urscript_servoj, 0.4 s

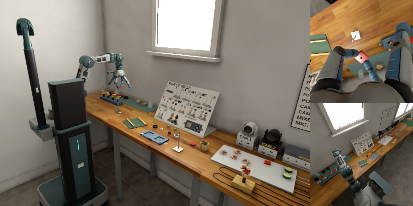R joints 98 -1 13 81 6 86 -33, -23 -544 1099, -1 0 -100, 33 -94 0, 28, tips 0 -24 157, 116 0 145, 0 23 156, -111 0 148. Torso joints 586. Base. Camera -1470 553 1558, 63 -70 -33, -74 -68 2
servoj([1.7154, -0.0142, 0.2346, 1.4055, 0.0978, 1.4999, -0.5682])
rq_move(211)
set_thumb([0.000, -0.024, 0.157])
set_index([0.116, 0.000, 0.145])
set_middle([0.000, 0.023, 0.156])
set_ring([-0.111, 0.000, 0.148])
set_torso([0.586])
set_base([0.000, 0.000, 0.0000])

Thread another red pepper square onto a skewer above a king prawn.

servoj([1.7169, -0.0118, 0.2351, 1.4046, 0.0887, 1.5005, -0.5629])
rq_move(234)
set_thumb([0.000, -0.021, 0.156])
set_index([0.117, 0.000, 0.145])
set_middle([0.000, 0.020, 0.155])
set_base([0.097, 0.000, 0.0048])
